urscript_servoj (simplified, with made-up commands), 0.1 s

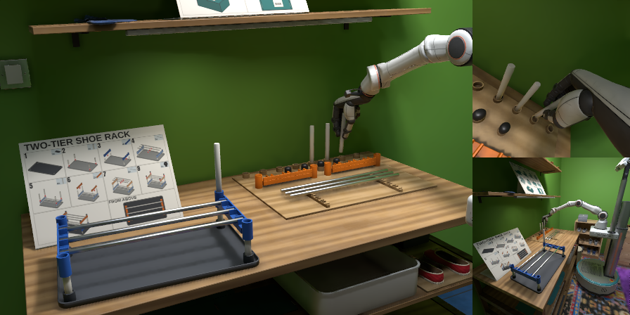R joints 2 60 53 -2 26 -13, 947 -12 121, 14 0 -99, 99 0 14, 6, tips 22 51 177, 34 79 178, 8 77 178, -14 60 80, -31 59 72. Torso joints 544. Base. Camera -601 1107 602, 88 -38 -29, -40 -91 -4
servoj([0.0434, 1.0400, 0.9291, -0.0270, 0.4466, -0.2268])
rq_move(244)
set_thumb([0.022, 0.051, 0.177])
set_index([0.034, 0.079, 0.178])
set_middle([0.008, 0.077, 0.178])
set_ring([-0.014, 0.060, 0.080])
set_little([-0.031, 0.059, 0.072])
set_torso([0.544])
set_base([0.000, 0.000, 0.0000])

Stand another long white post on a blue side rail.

servoj([0.0320, 0.9723, 0.9816, -0.0538, 0.4655, -0.2146])
rq_move(255)
set_thumb([0.022, 0.058, 0.175])
set_index([0.033, 0.077, 0.177])
set_middle([0.008, 0.073, 0.176])
set_ring([-0.014, 0.062, 0.079])
set_little([-0.030, 0.059, 0.072])
